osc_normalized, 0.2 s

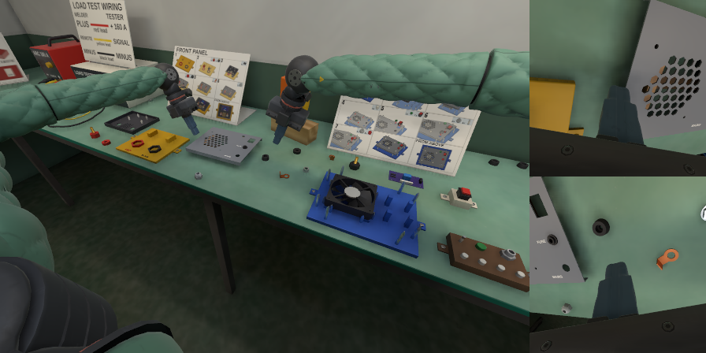R 709 281 109, -2 29 -96, 3 -96 -29, 0. L 719 634 48, 2 -37 -93, 4 -93 37, 0. Base. Head 26 39. Camera 138 45 472, 69 34 -64, 44 -90 0

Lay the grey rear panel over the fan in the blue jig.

[0.065, 0.255, -0.049, 0.075, -0.003, 0.018, 1.00, 0.000, 0.000, 0.000, 0.000, 0.000, 0.000, 1.00, 0.000, 0.000, 0.000, 0.000, 0.000]
